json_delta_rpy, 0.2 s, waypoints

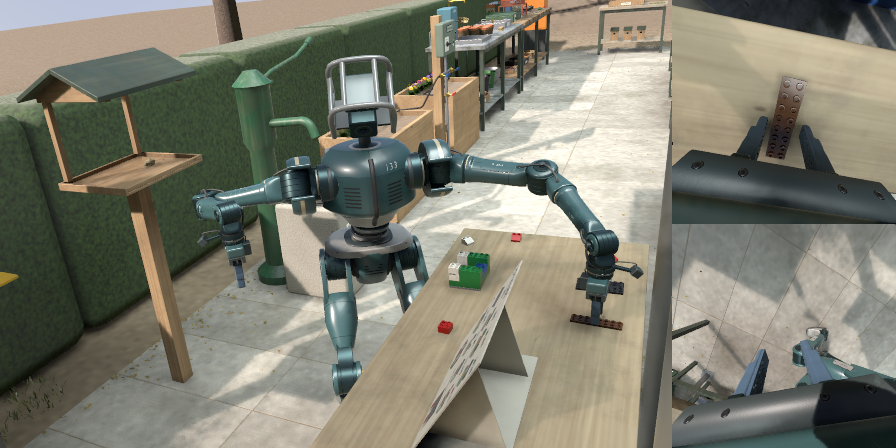R 235 -425 136, 1 0 -100, -99 -14 -1, 46. L 519 510 27, -1 0 -100, 81 -59 -1, 45. Base. Camera 1827 -236 917, -92 6 -38, 11 99 -10

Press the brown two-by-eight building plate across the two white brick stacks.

{"right": {"position": {"x": -0.1, "y": -0.1, "z": 0.0}}, "left": {"position": {"x": 0.1, "y": 0.0, "z": -9.8}, "rotation": {"roll": 0.0, "pitch": -0.1, "yaw": 0.0}}}
